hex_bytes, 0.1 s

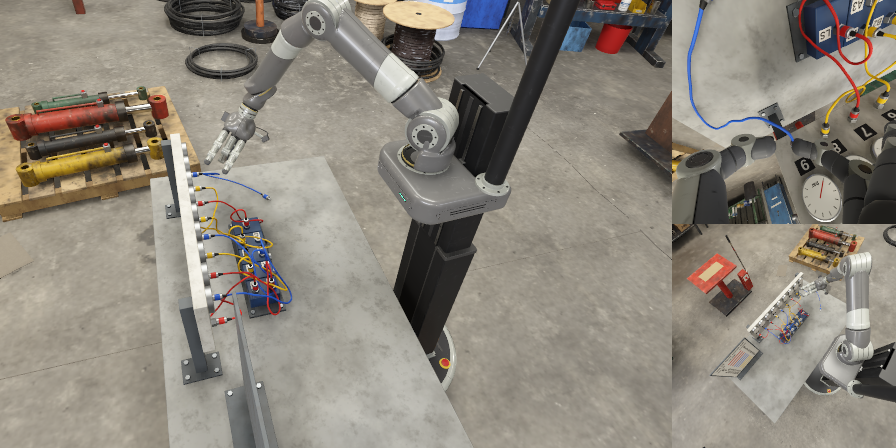R -311 951 1271, -45 82 -36, 1 -40 -91, 18, tips 0 -22 158, 30 125 157, 0 20 160, -30 124 157. Base. Camera 1989, 5 69 72, 100 -8 0

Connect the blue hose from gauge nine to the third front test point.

8377D47D089B790979E19800800800800800800800800800800800800800800800
